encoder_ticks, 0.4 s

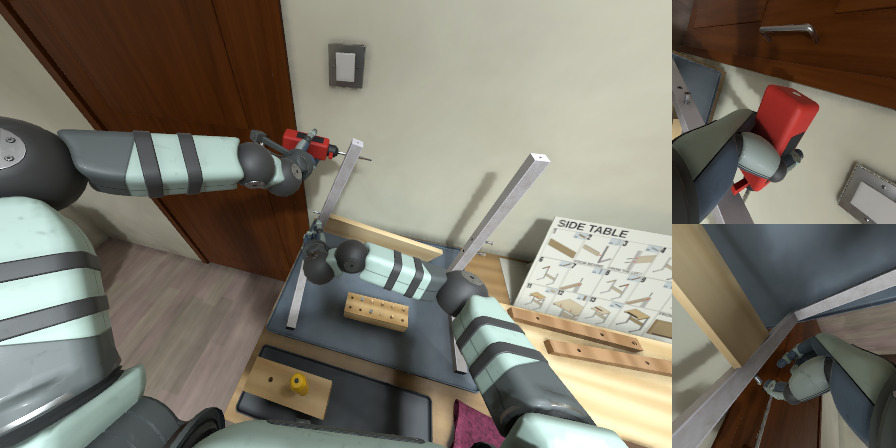R joints 66 6 103 97 40 73 128, 557 106 212, 99 13 10, 6 30 -95, 13, tips 13 21 104, 13 58 105, 5 37 62, -8 34 56. L joints 135 26 47 105 28 37 132, 661 111 430, 87 -34 35, -43 -20 88, 9, tips 18 -27 101, 18 -51 104, 4 -45 101, -10 -53 101. Torso joints 707. Base. Head 6 48. Camera 134 9 699, 67 6 -74, 10 -100 0
2797,2117,3223,3156,2503,2874,3500,13,13,21,104,13,58,105,5,37,62,-8,34,56,3580,2349,2586,3248,2366,2466,3553,9,18,-27,101,18,-51,104,4,-45,101,-10,-53,101,707,0,0,2048,2111,2592

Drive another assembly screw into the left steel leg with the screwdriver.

2805,2100,3229,3105,2476,2845,3500,14,13,21,105,13,58,106,5,37,63,-8,34,55,3582,2349,2586,3248,2368,2463,3554,0,21,-62,83,15,-18,86,4,-43,100,-10,-46,99,707,0,0,2048,2111,2592
